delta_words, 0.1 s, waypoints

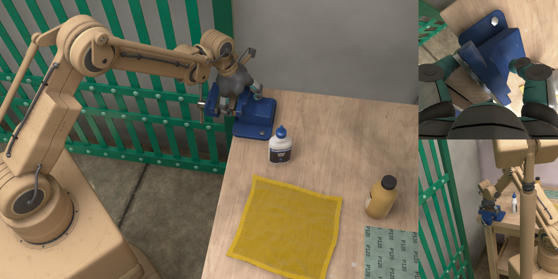R -2 1139 897, 26 96 -6, 31 -14 -94, 95, tips 0 -61 119, 42 24 119, -56 32 119. Camera 2125, -7 83 55, 100 9 0

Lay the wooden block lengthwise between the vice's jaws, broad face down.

R down 6 away 1 tipleft 1 close 15t500519498i487493497m529489496
